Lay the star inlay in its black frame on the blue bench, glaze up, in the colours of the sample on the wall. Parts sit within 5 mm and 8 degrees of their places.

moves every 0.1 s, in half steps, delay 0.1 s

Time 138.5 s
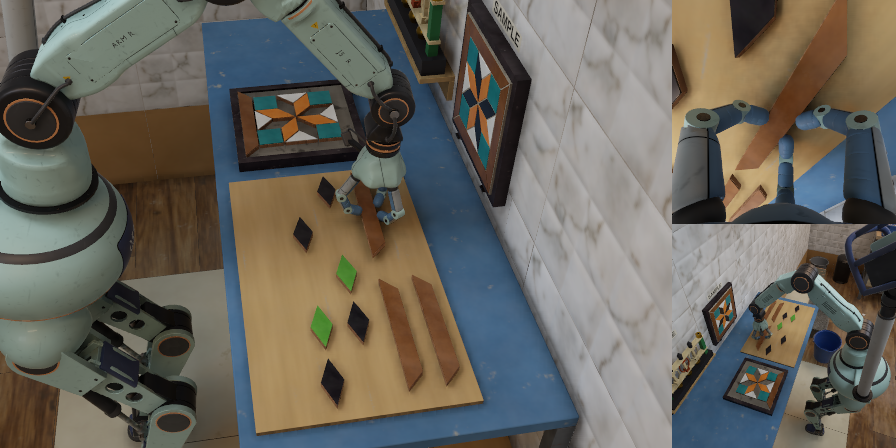C544 R523746516492600498599508515031t500473633i517513631m483513631e466624513

R474470560496528500500
R470474570495534498500i498496498m502496498
R468482574495536498500
R466490575495536498500
R468496576497534497500
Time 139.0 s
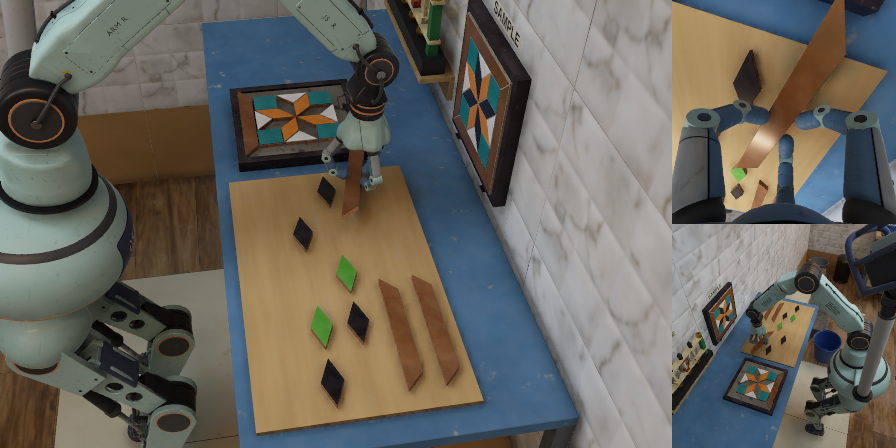C544 R516739533493600496599506487030t500474634i517513631m483513631e459617521

R468498574497534497500
R468498576497536497500
R468500576497536497500
R468500574497536497500
R468500574497534497500
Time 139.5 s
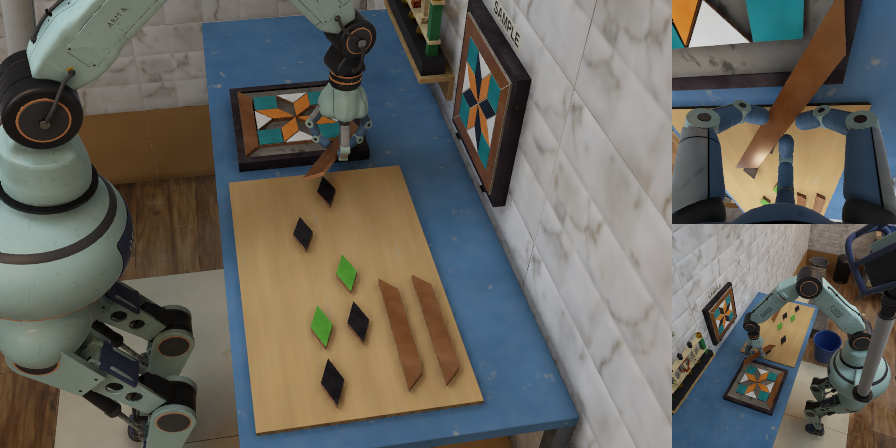C544 R508739553495600494590502456030t500474634i517513631m483513631e455616531

R467500577496536495500
R468500574496536495500
R468498574496536495500
R468498574498534495500
R468500574497534493500
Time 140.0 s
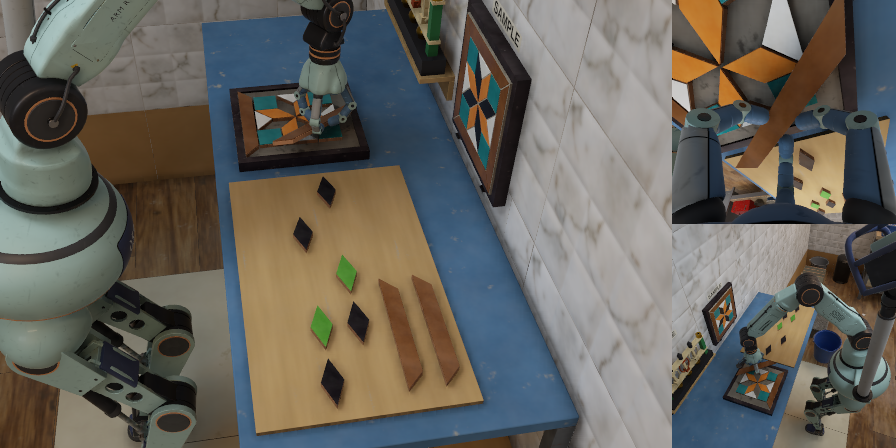C544 R499739574496600491570496429030t500474634i517513631m483513631e451617542

R468500576495534494500
R468500576498534495500
R468500576497536493500
R467500572497534493500
R469500571497532493500
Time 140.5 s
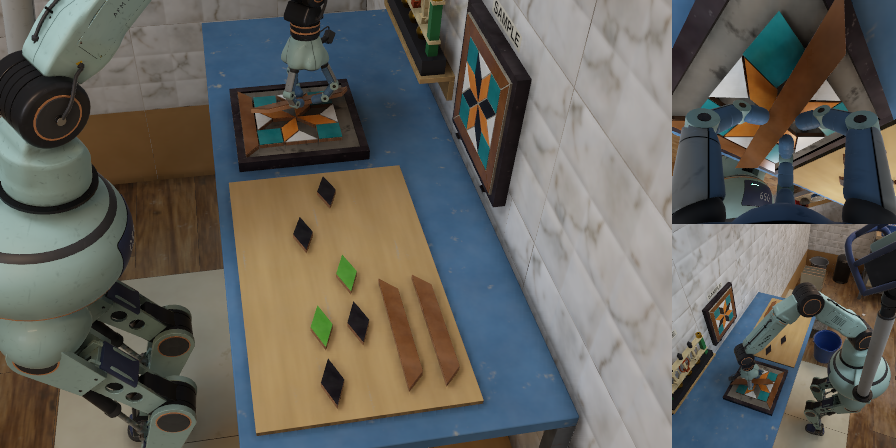C544 R491739594499599488543490410030t500474634i517513631m483513631e447620553

R472500565497530493500
R477506552499524494500
R481514541500518496500
R488514527499512498500
R495510513499506498500
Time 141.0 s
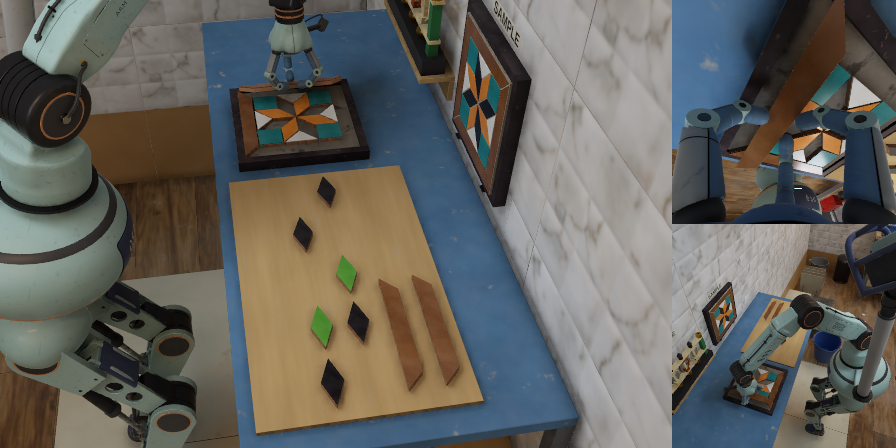C544 R484740610502599486519486403030t500474634i517513631m483513631e443626562

R500504504
hold
R500500500
hold
R500500500500502500500
hold
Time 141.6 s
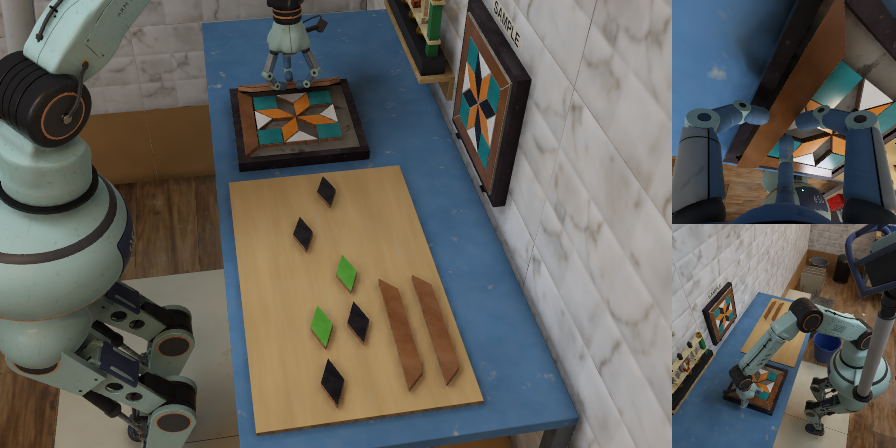C544 R483742612503599486516485402030t500474634i517513631m483513631e443627564

hold
R498502501507500501500
R499504503514500502500
R500510500
R500514500
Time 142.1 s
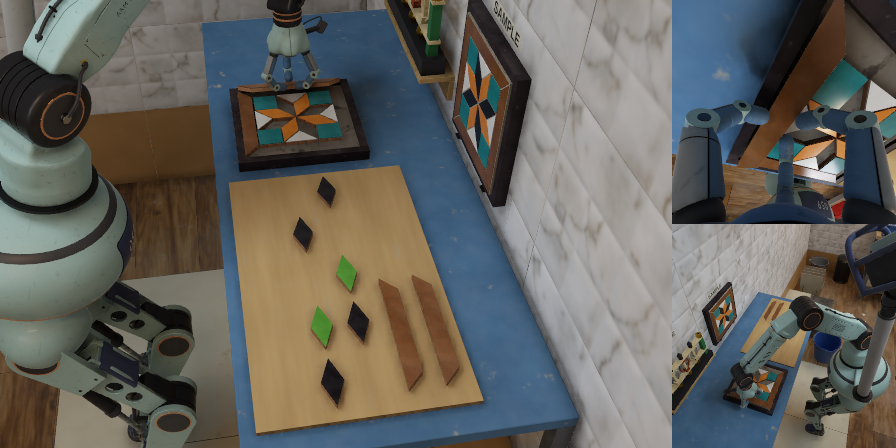C544 R483743612502600491515491402030t500474634i517513631m483513631e443626563

R499512503
R500506504
hold
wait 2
R500500500m501496498
Rt500502498i504499500m496499500
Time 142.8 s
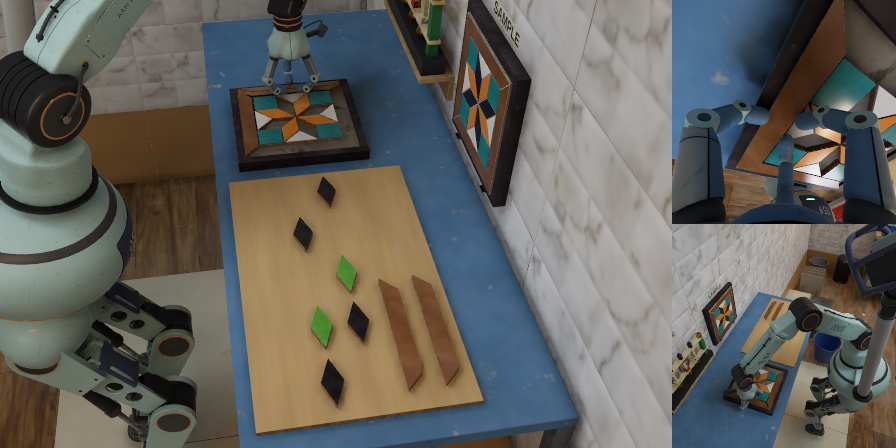C544 R483745613501600492516491402030t500474634i517513631m483513631e444627563

Rt500496500i509502501m491502501
Rt500495501i511503502m490503502
Rt500494499i510503501m491503501
Rt500497499i505502501m495502501
Ri501501500m498501500
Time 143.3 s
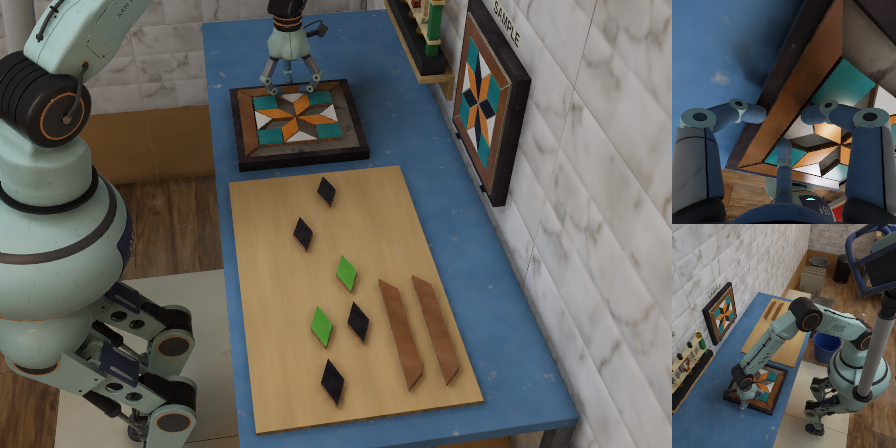C544 R483745613501600492516491402044t500469634i526515632m474515632e444627563

hold
R500496500
R500486500
R502480490500498500500
R510478474500492500500
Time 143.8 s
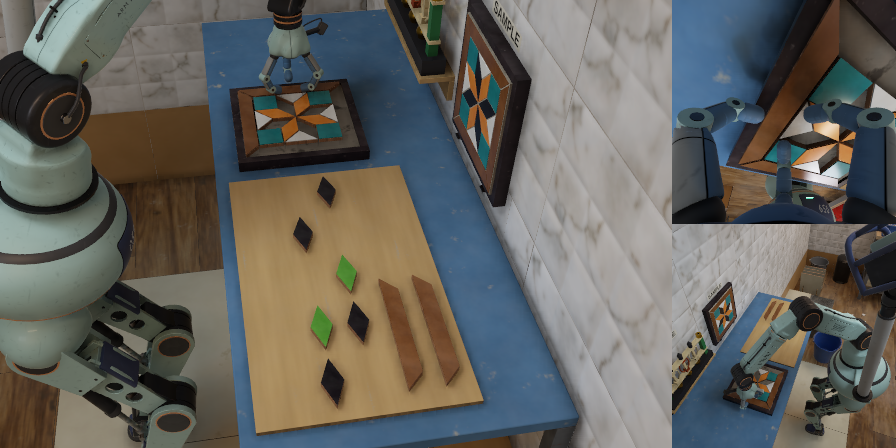C544 R483743613502600492516492402048t500468632i527516633m472516633e443627563

R520482452501486502500
R530492431501482502500
R536498415499478503500
R538500408499474503500
R538500406499472503500
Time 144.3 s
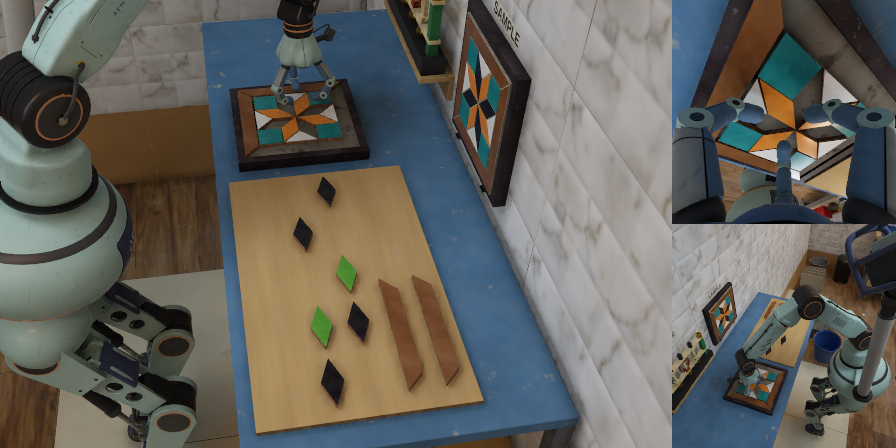C544 R490740596501600492532492405048t500468632i527516633m472516633e446620554

R538500406499474503500
R539500406499474503500
R538500408500474504500
R538500408500474504500
R539498408501474502500
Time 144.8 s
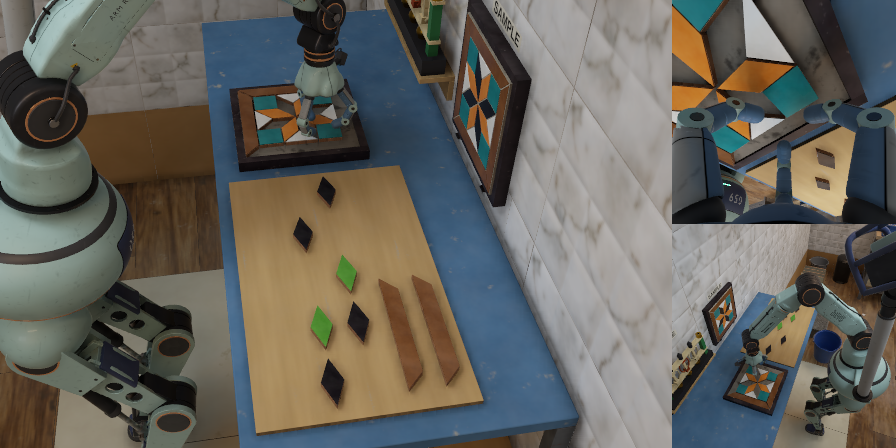C544 R500740570500600493554494416048t500468632i527516633m472516633e450616541

R540500405501474502500
R540500405501472502500
R540500405499472503500
R538500406499474503500
R538500406501474502500
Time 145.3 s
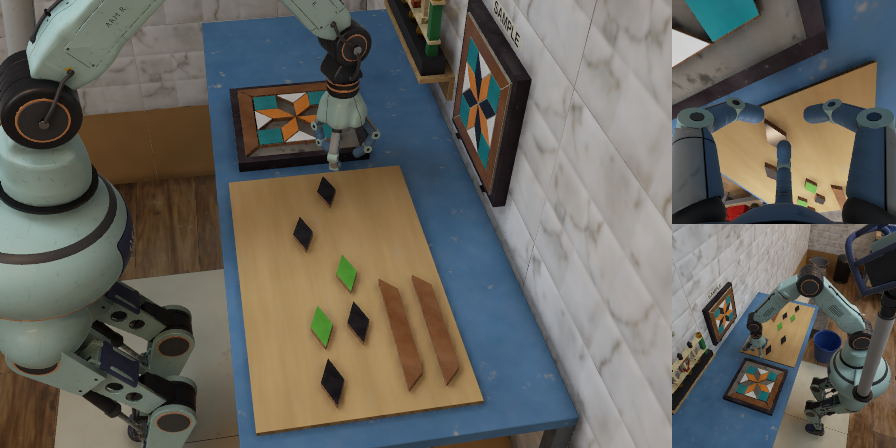C544 R511740544499600493574496432048t500468632i527516633m472516633e455615529

R538500408501474502500
R540500405502472504500
R539500406502472504500
R539500408501474502500
R539500408501474502500
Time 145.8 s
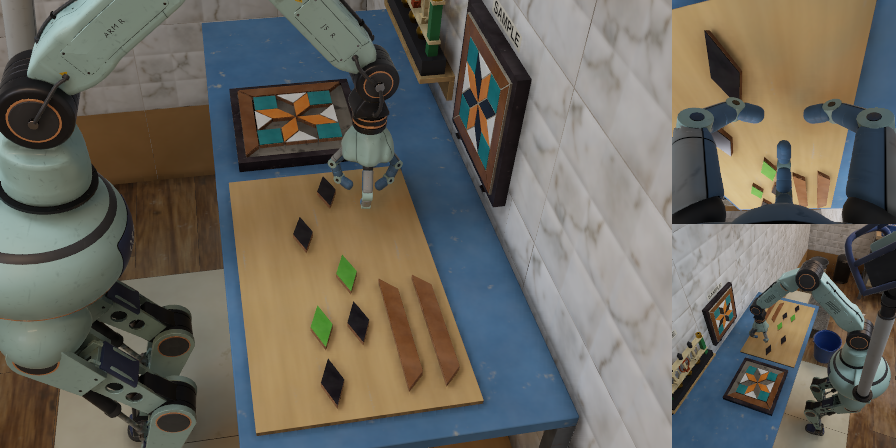C544 R521740519498600495588499453048t500468632i527516633m472516633e460617516

R538502406502474504500
R540502405502474504500
R541500407501474502500
R539500408501474502500
R538502406502472504500
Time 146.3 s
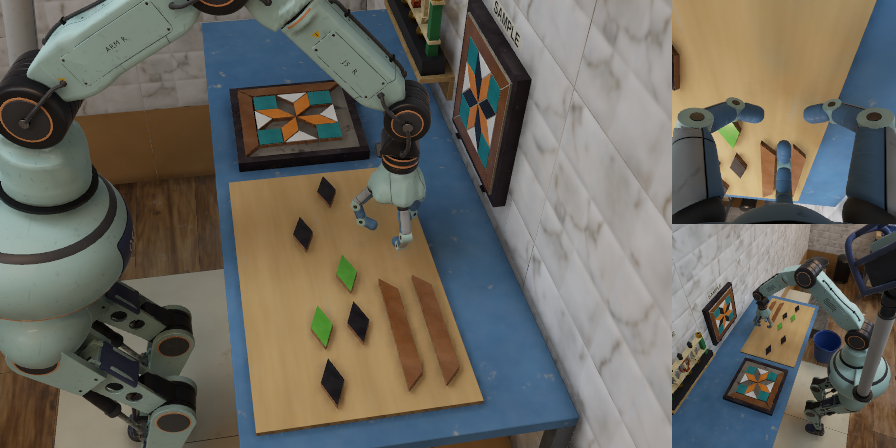C544 R532740493496600496597503476048t500468632i527516633m472516633e466623504

R538502406502474504500
R538500406503474501500
R540500405503472501500
R539506408503474503500
R536516415502476504500
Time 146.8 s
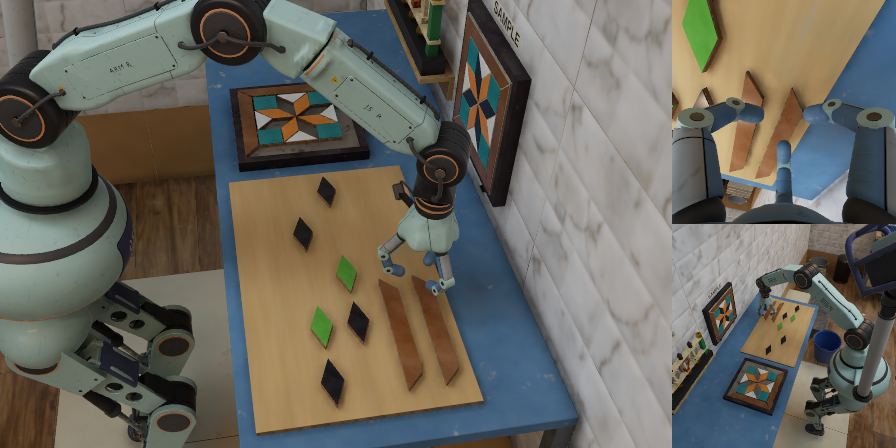C544 R542740467494600497600506501048t500468632i527516633m472516633e472635491

R531522427501480502500
R525522443500484500500
R519518459500488500500
R511512475500494500500
R506508489500498500500
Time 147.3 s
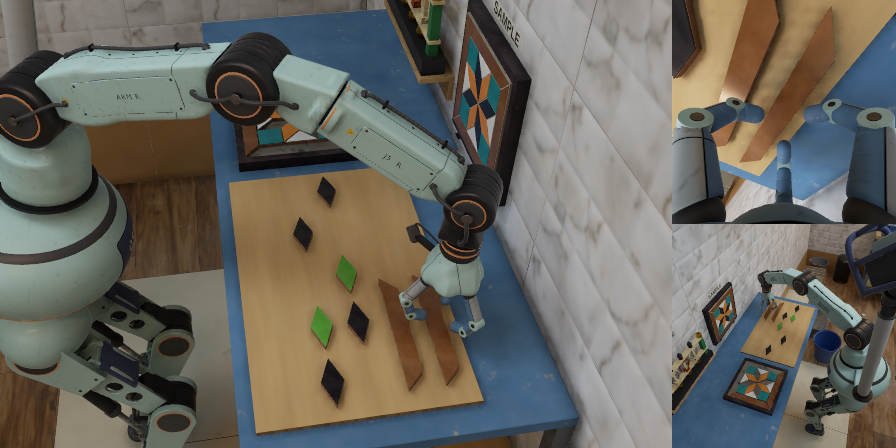C544 R549745451492600498598508516048t500468632i527516633m472516633e476653481

R501504497500498500500
R500500500
hold
hold
hold
R500514500
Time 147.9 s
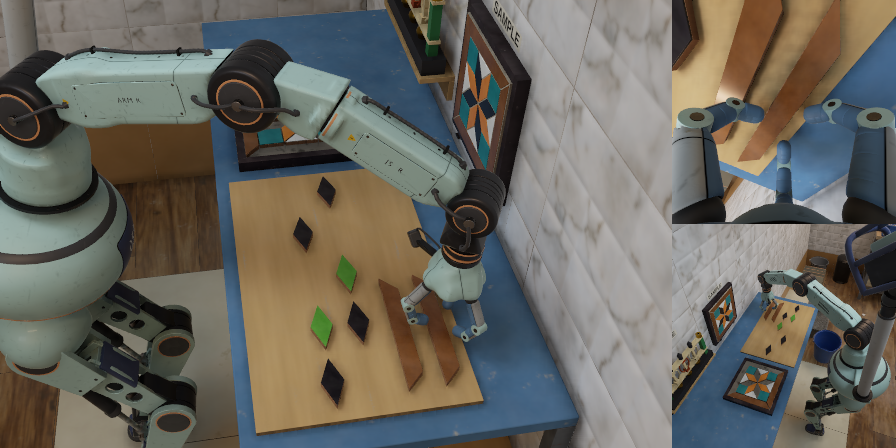C544 R549746450492600498598508517048t500468632i527516633m472516633e477655480

R500526500
R500520500
hold
hold
Rt500506500i495497500m505497500
Rt500512500i490494500m510494500
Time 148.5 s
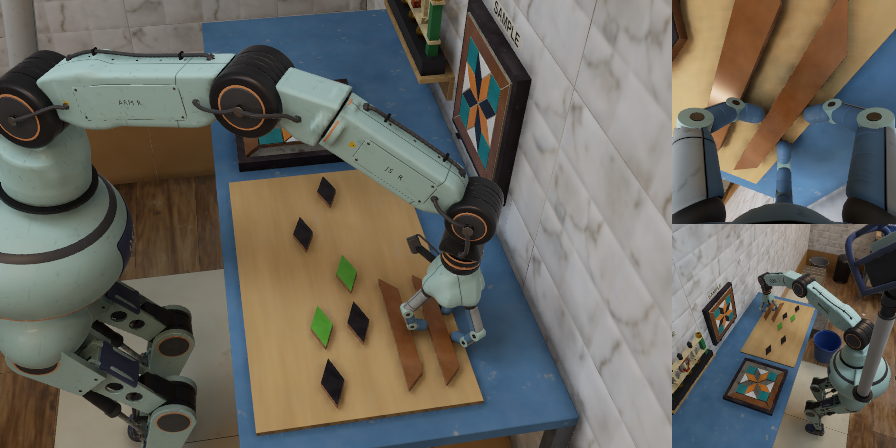C544 R549749450492600498598508517048t500468632i527516633m472516633e477657480

Ri490494500m510494500
Rt500499500i489494500m511494500
Rt500502498i499497498m501498498
Rt500505496i499496496m501496496
Rt500508496i500497496m500497496
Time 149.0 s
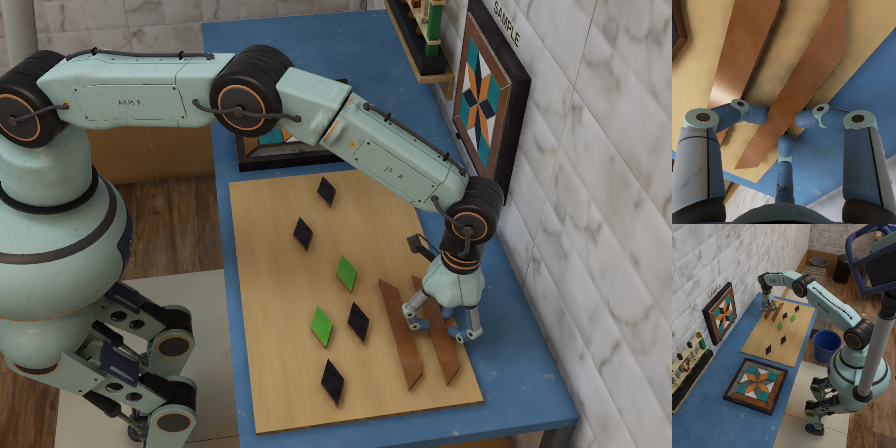C544 R549749450492600498598508517032t500472633i518512633m482512633e477657480

Ri500496497
Rt500506498m500495498
Ri500495498
hold
hold
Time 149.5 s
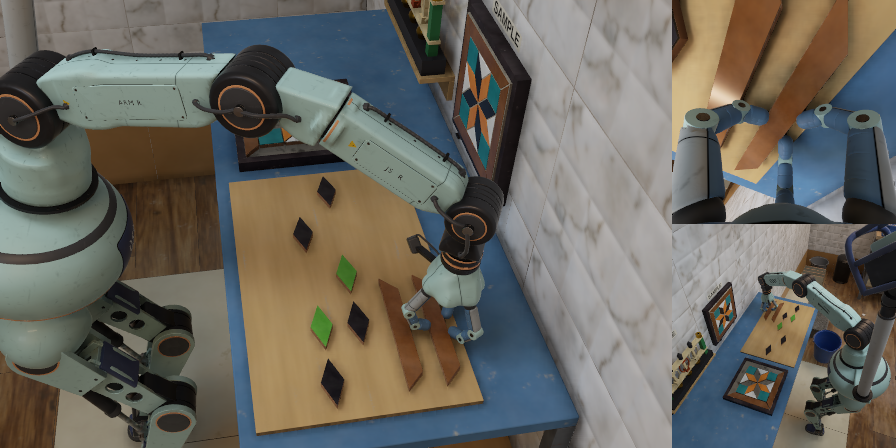C544 R549749450492600498598508517032t500473633i519513631m481513631e477657480

R500492500t500504498i499497499m500498499
R499482503
R490474518502494499500
R481470535502486499500t500505498m502497499
R471466557503478501500t500507497i496496498m504496498
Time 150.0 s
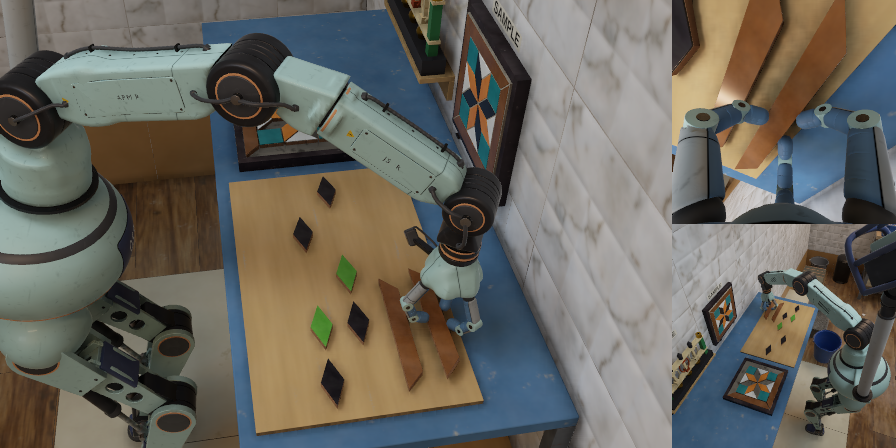C544 R548745453492600498598508520032t500473633i519513631m481513631e477653480

R463468574503472501500
R458474583504468500500
R455482589504466500500
R453490589505464502500
R454496587505464502500
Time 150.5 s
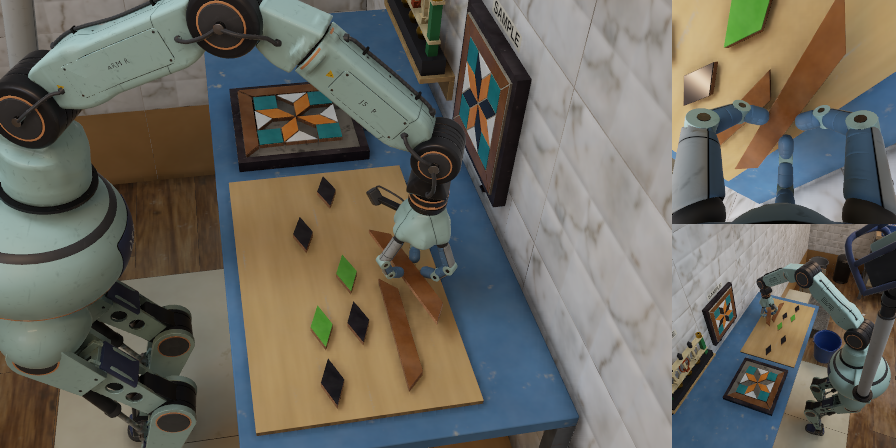C544 R537739474493600499588507547030t500473633i517513631m483513631e470632491

R453498589506464499500
R455498589506466499500
R455498589506466499500
R454498591506464499500
R453498589505466498500
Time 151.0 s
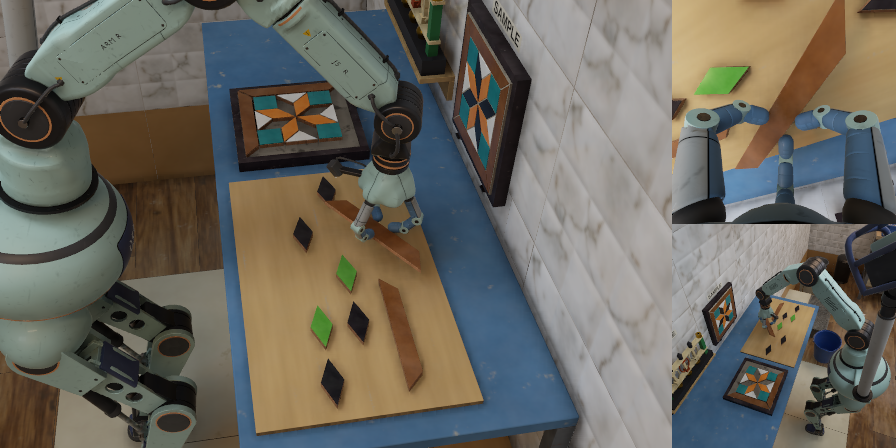C544 R525739499494600501567503574030t500473633i517513631m483513631e464621503

R455498589505466498500
R456498586505466498500
R455500589505464498500
R453500589505464498500
R453498589505466498500
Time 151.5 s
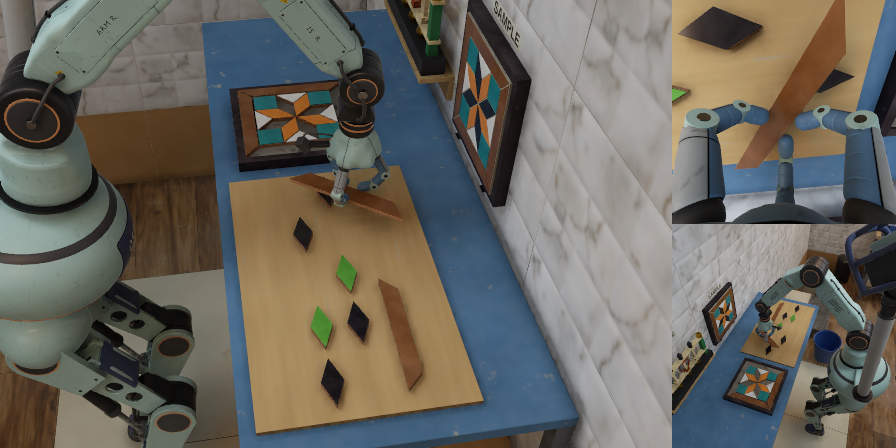C544 R512739523496600504539498592030t500473633i517513631m483513631e457613514

R455498589507466497500
R456500586507466497500
R456498586505466498500
R456498586505466498500
R455500584506468495500
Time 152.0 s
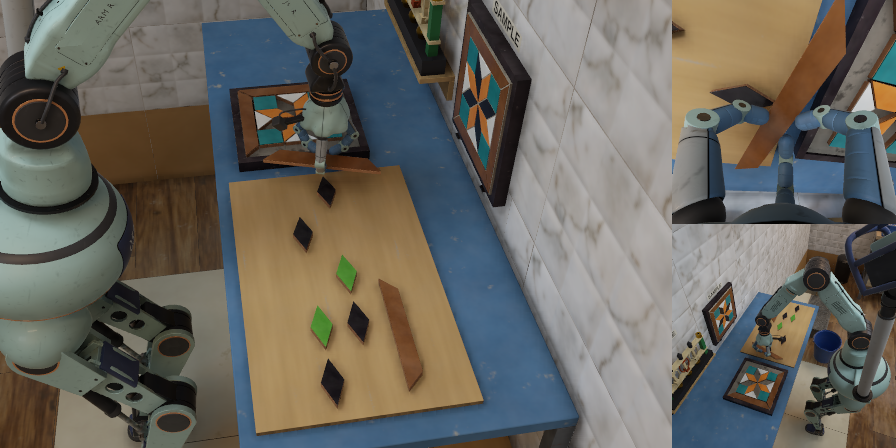C544 R500738548497600508507493599030t500473633i517513631m483513631e451609523

R460502575506470495500
R469506562505476498500
R475512546504482498500
R485514529504488498500
R491510515502494499500
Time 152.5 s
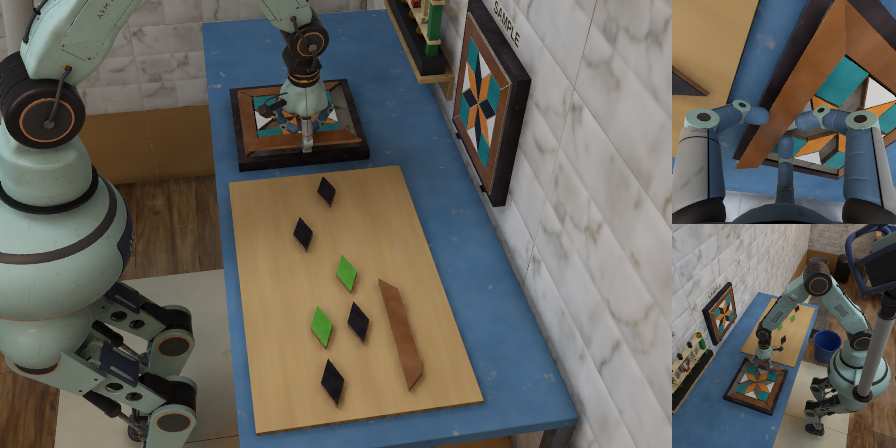C544 R491741565499599511484489598030t500473633i517513631m483513631e447609531

hold
R501500502
hold
R500500500
hold
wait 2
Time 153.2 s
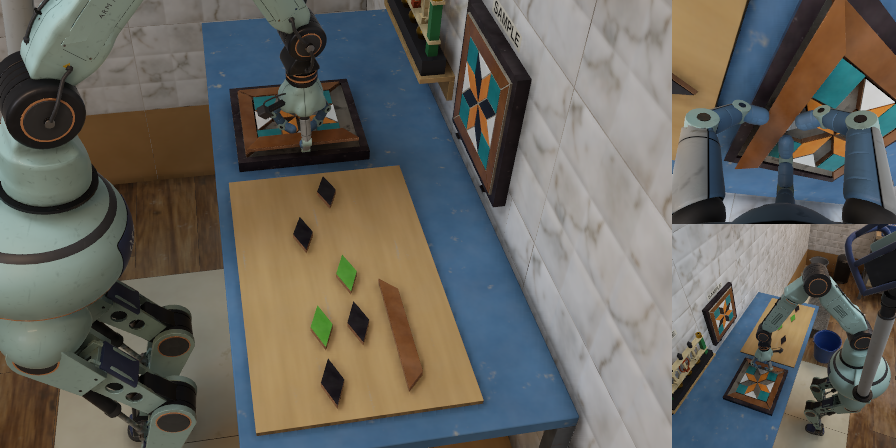C544 R490742566499599512483488598030t500473633i517513631m483513631e447609533

R502510499501500502500
R501522497503500503500
R501520497
R501508497
hold
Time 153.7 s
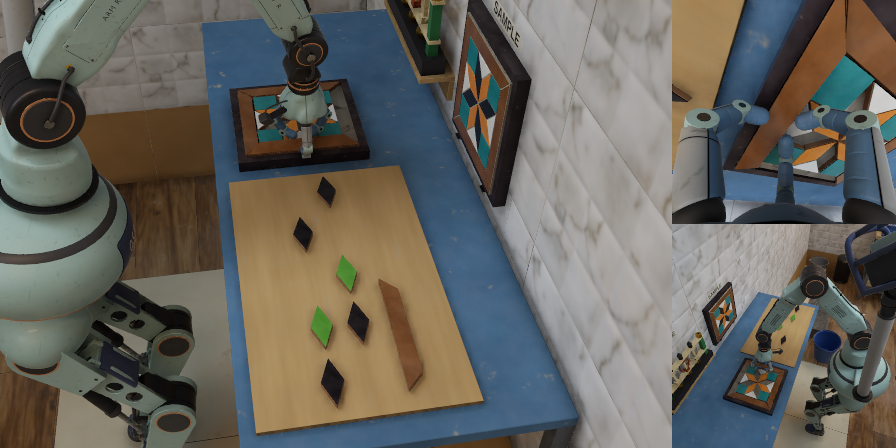C544 R491745566497599513483487598030t500473633i517513631m483513631e450611533

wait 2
Rt500506497i499497499m501497499
Rt500502498i504499500m496499500
Rt500497500i509502501m491502501
Rt500495501i510503502m490503502
Rt500495500i509503502m491504502
Ri504502501m496502501
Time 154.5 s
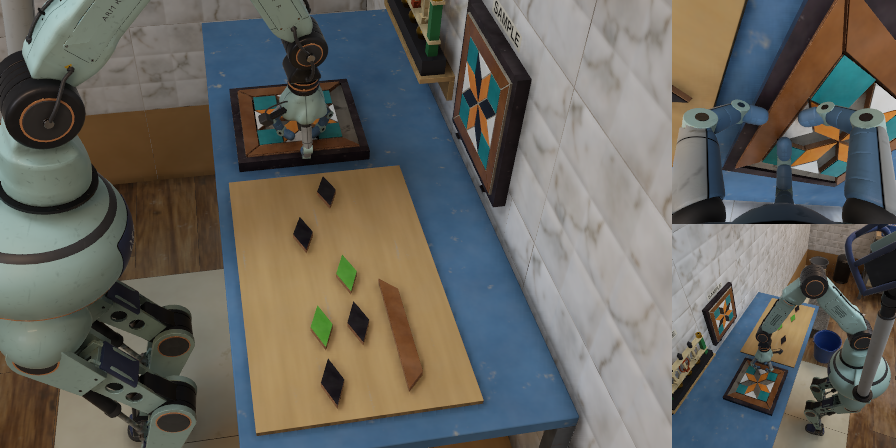C544 R491745566498599513483487598039t500471633i523514632m477514632e450612533

hold
hold
R500496500
R500486500
R504478489500504500500
R509476472499512503500
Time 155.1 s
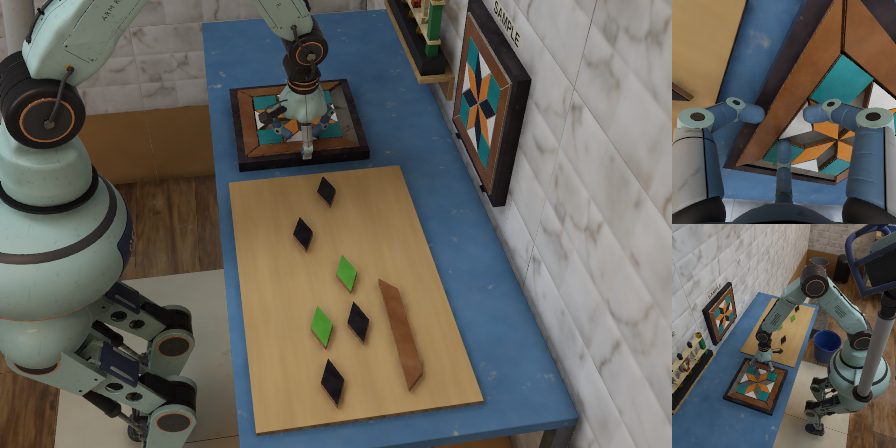C544 R491744566498599513483487598047t500468633i527516633m473516633e449611532

R520482447499520503500
R528492426497528503500
R535498412498534505500
R538500406498538505500
R539500401497538503500
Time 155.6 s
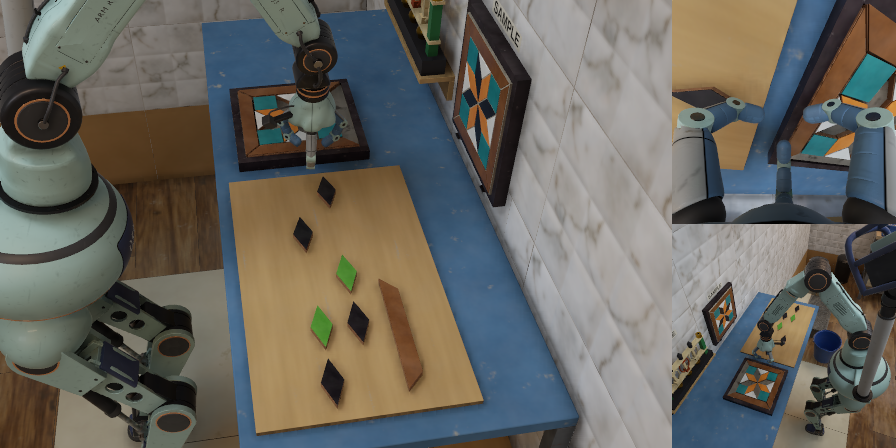C544 R496740550497599513504487599047t500468633i527516633m473516633e449609524

R538500399495538504500
R537500402495538504500
R537500402495538504500
R537502402494538505500
R539502401494538505500
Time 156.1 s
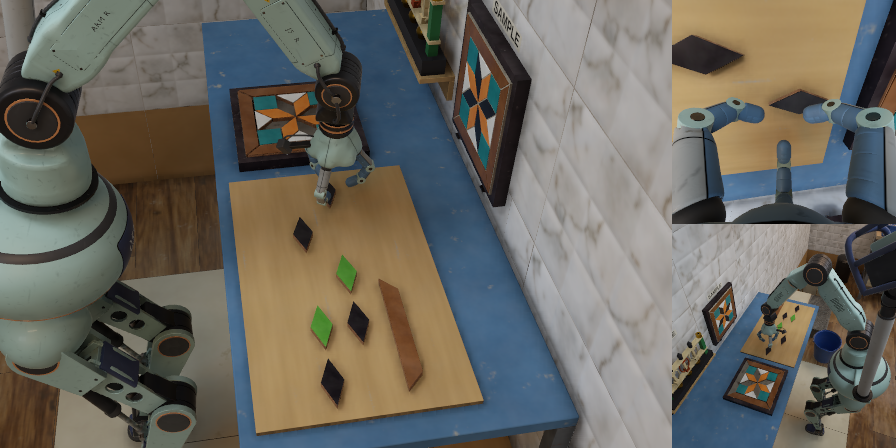C544 R507740523497599511539491591047t500468633i527516633m473516633e454610513

R539500401493538503500
R538500404493536503500
R539500401493538503500
R539502401493538503500
R539500401493538503500
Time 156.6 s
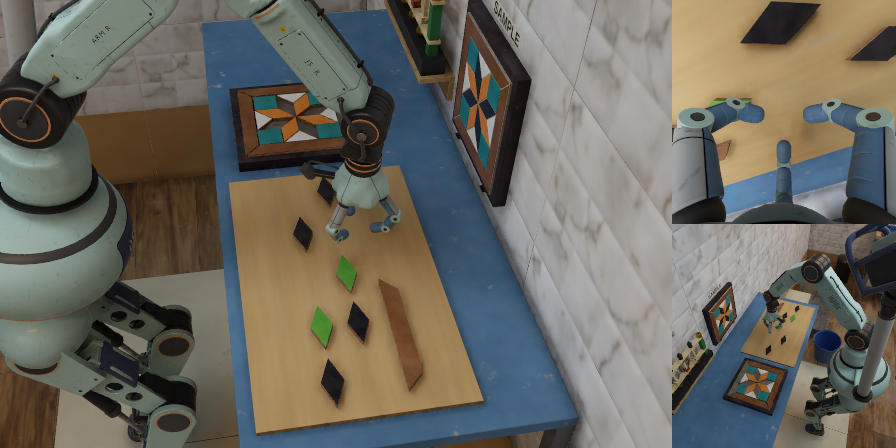C544 R517740496496600507569497572047t500468633i527516633m473516633e459616501

R540500399493538503500
R539502401493538503500
R539502401491538504500
R538506404490536502500
R536516409490534502500
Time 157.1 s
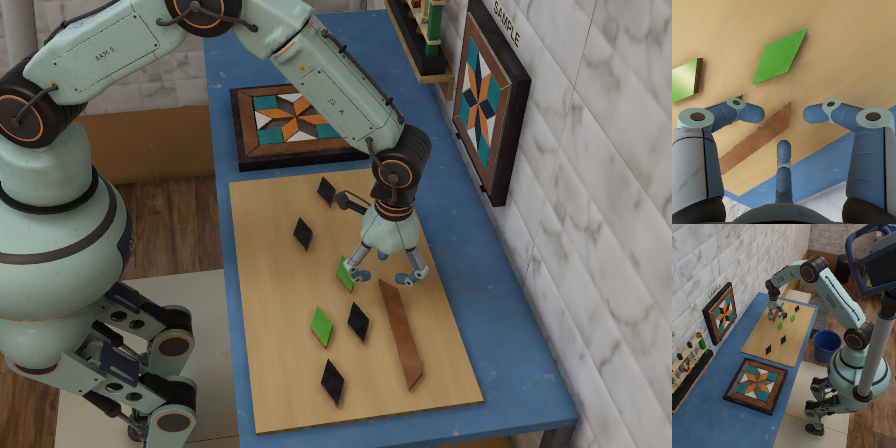C544 R527740469494600503590504543047t500468633i527516633m473516633e465625489

R530522425492530501500
R523522439494524501500
R516516458496516500500
R511512475496508502500
R506508489498504501500
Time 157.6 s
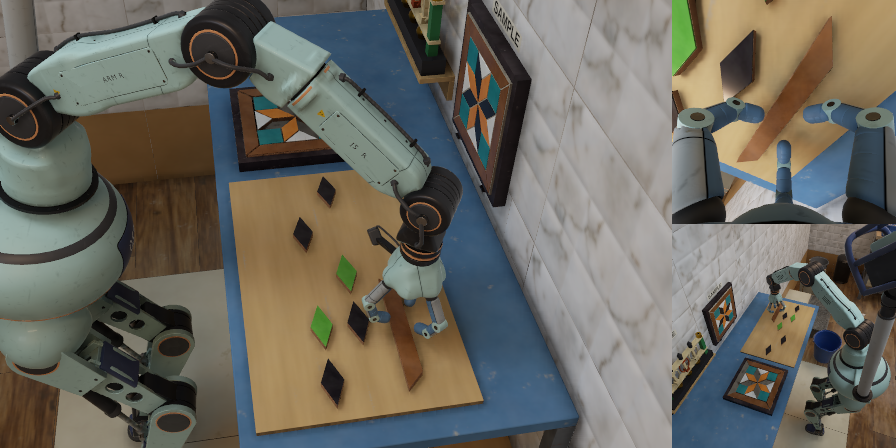C544 R534745450492600499598508519047t500468633i527516633m473516633e470638480

hold
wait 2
R500500500
hold
hold
R500514500
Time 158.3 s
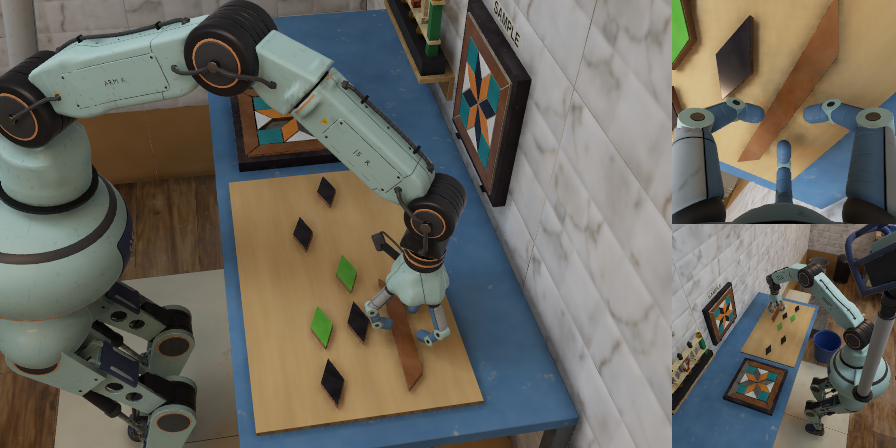C544 R535746448492600498598508517047t500468633i527516633m473516633e471640479

R499526498
R499520498
hold
hold
hold
Rt500511500i489494500m511494500
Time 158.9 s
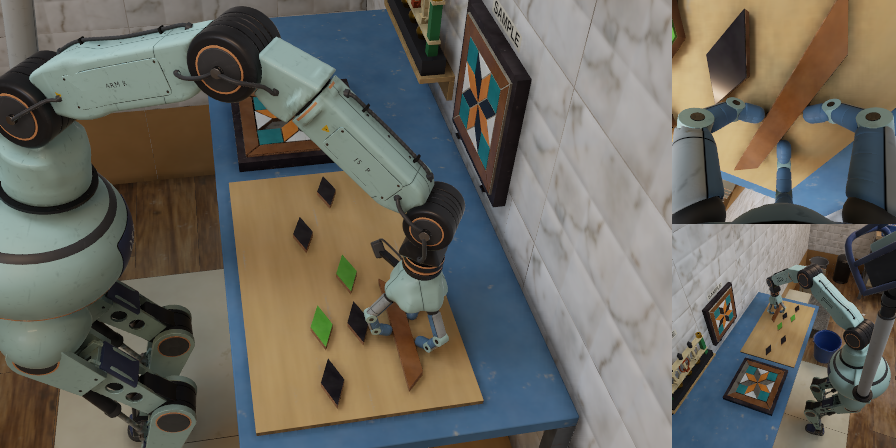C544 R534749448492600498598508517047t500468633i527516633m473516633e472642479

hold
Rt500511500i489494500m511494500
Rt500501498i500498498m500499498
Rt500503497i499496496m501496496
Rt500505496i497494495m503494495
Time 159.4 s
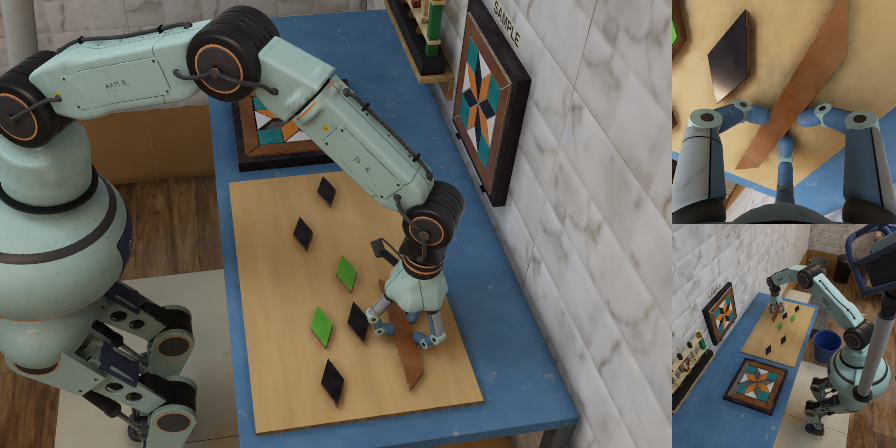C544 R534749448492600498598508517033t500474634i519514634m481514634e472642479

Rm503495497
Ri497494497m502495498
hold
hold
R500490500
R501480502t500504498i498497498m502497498
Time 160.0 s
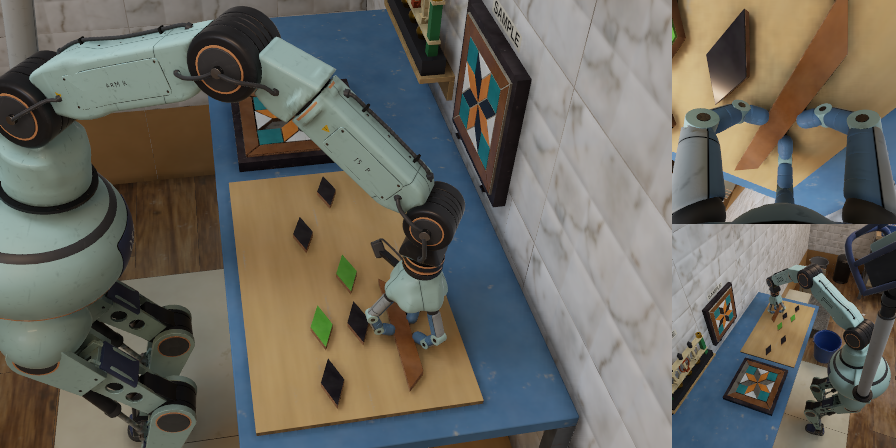C544 R535749448492600498598509517033t500473633i519513632m481513632e472642479

R499474512500492500500
R496470524500484500500
R494468540498476501500t500505497i497496498m503497498
R493468552499470503500
R491474557502464504500
